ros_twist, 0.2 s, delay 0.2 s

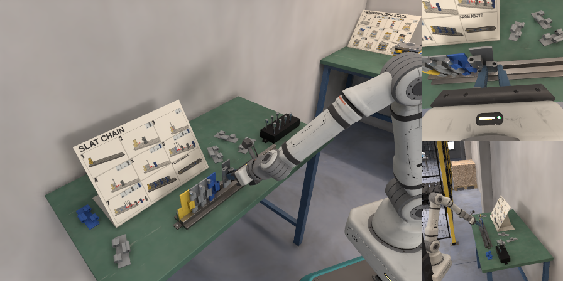R 517 -293 99, 33 -69 -64, -90 -44 1, 22. Base. Camera 766 409 782, -20 -79 -58, -96 29 -6

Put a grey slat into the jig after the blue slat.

twist: {linear: {x: 0.001, y: 0.000, z: -0.002}, angular: {x: 0.00, y: 0.00, z: 0.00}}
gripper: {position: 0.000}
cmd_vel: {linear: {x: 0.000, y: 0.000}, angular: {z: 0.00}}
